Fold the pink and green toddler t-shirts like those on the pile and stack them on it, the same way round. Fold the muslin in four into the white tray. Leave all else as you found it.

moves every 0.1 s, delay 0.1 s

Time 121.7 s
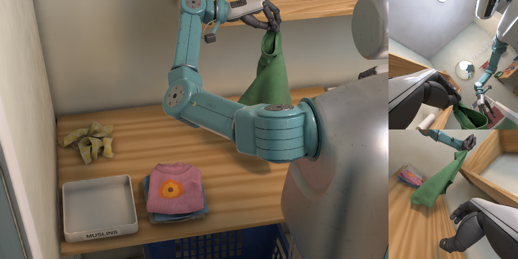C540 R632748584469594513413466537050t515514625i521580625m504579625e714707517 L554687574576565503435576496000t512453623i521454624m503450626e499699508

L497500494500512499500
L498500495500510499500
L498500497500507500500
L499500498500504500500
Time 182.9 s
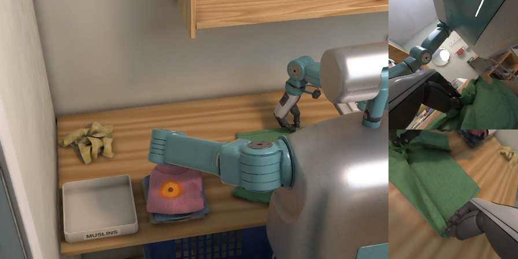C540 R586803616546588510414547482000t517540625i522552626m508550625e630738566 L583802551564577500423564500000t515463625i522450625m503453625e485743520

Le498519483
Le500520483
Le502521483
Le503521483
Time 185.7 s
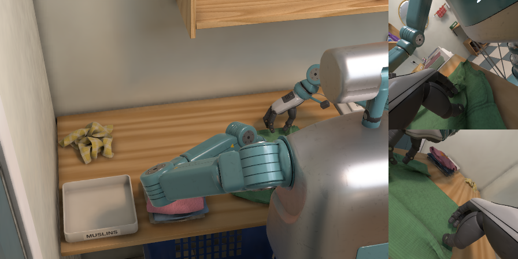C540 R573800609494600499401494485027t515526624i521568625m504568625e647749566 L566800549511599502402511483027t515474625i521432625m504432625e483758502

R506476474500505499500 L482473515499494508500
R506481472500504499500 L481479516499495506500
R506486471499504499500 L481485518499495503500
R505489470499504499500 L481488520499496501500
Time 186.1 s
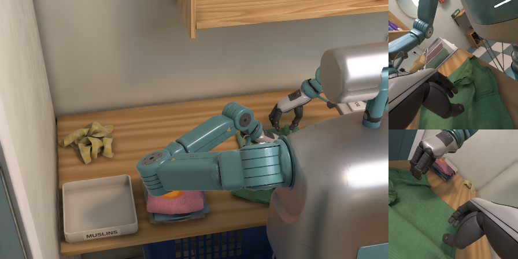C540 R576791598495600500400495493027t515526624i521568625m504568625e661751566 L558791556500600500403500475027t515474625i521432625m504432625e480752506

R505490468499503498500 L481490523500496500500
R506490467500503498500 L481491525500496500500
R507492466500504499500 L481492527500496500500
R507494464499504499500 L482493529500496500500
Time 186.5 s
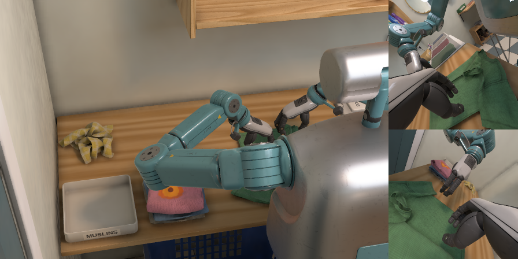C540 R579786585498600501400498498027t515526624i521568625m504568625e669752564 L549786566500600500405500469027t515474625i521432625m504432625e479749507

R507495463499504499500 L482495531500496500500
R507496463499503499500 L482496531501497500500
R506498468500503499500 L485498527501497501500
R504499477500502499500 L490499520
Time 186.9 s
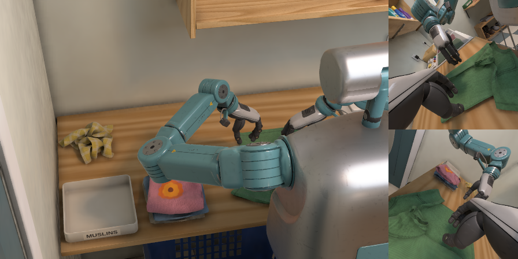C540 R582784569499600500400499504027t515526624i521568625m504568625e675754561 L541784578501600500407500464027t515474625i521432625m504432625e481747512

R503500487 L494500512500499500500
R502500495 L498500505
R500500499
L500500500
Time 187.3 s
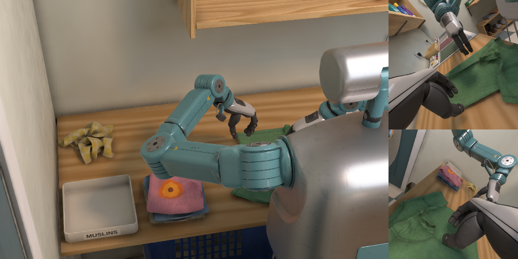C540 R583784564500600500400500505027t515526624i521568625m504568625e676755560 L539784583500600500407500463027t515474625i521432625m504432625e483746515

hold
R501500499500501500500 L500501503
R504502497500502500500 L501501509500501500500
R507504494500504500500 L502503516500502500500
R509507491500506500500 L503507524500503501500
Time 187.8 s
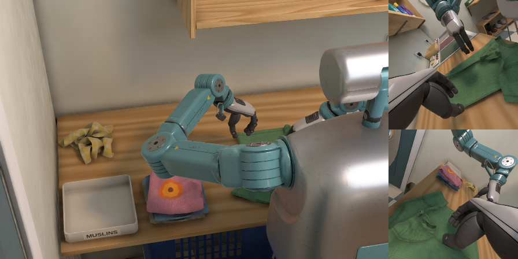C540 R584784563500600500400500507027t515526624i521568625m504568625e677755560 L539784585500600500407500463027t515474625i521432625m504432625e484746516

R510510490500507499500 L504510528500503501500
R509511489499507499500 L504512528501504500500
R508512489499508500500 L503514525501504500500
R506513490500508500500 L503516521501504500500
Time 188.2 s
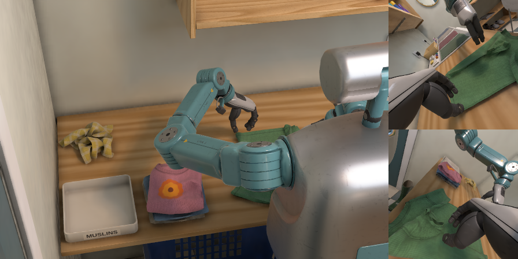C540 R587788559500600500401500516027t515526624i521568625m504568625e681758556 L541788595500600500405500468027t515474625i521432625m504432625e492746525

R504513490500507500500 L504518519501503501500
R502514491500507500500 L503521517500503501500
R501516492500506500500 L503524513500503500500
R499517491500505500500 L502526509500503500500
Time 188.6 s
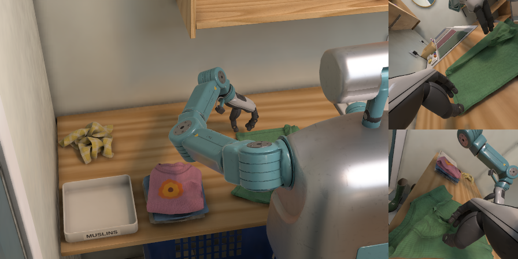C540 R589794555500600500404500527027t515526624i521568625m504568625e683763552 L542796604500600500404499473027t515474625i521432625m504432625e501747532

R497516492500504500500 L501525505
R496513494500503500500 L501519502
R494509498500502500500 L500513500
R488505504
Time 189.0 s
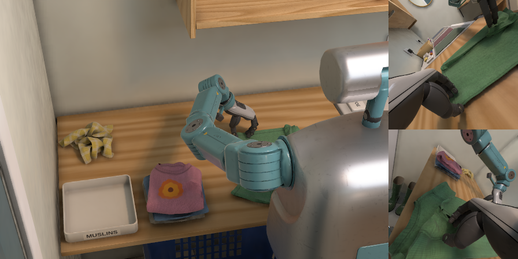C540 R589800552500600499406500533027t515526624i521568625m504568625e683767548 L543806606500600500403500476027t515474625i521432625m504432625e508748535

R483502507500499500500
R481501508500498500500
R481501507500498500500
R481502506500498500500
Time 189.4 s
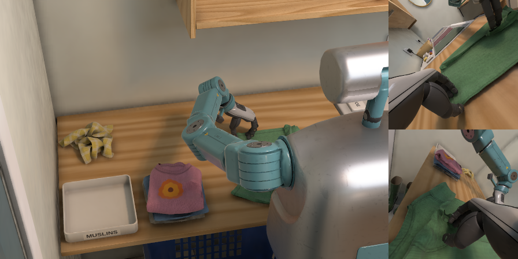C540 R582802554500600499406501533027t515526624i521568625m504568625e676768549 L543807606500600500403500476027t515474625i521433625m504432625e509749535

R481502506
R481501505501499501500 Lm500500501
R481501504501498502500
R481502503501498503500
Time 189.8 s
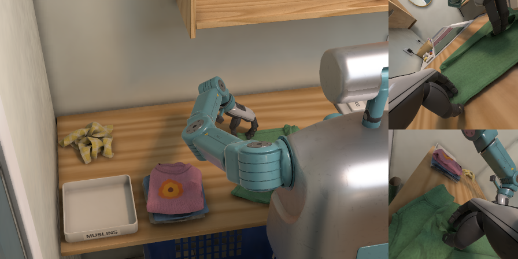C540 R574803557500600500405500531027t515526624i521568625m504568625e668769551 L543807606500600500403500476027t515474625i521433625m504432625e509749535

R481502503501498503500
R481502502501499503500e486499503
R483500501e486499503 Li501499501m499499501
R487497500
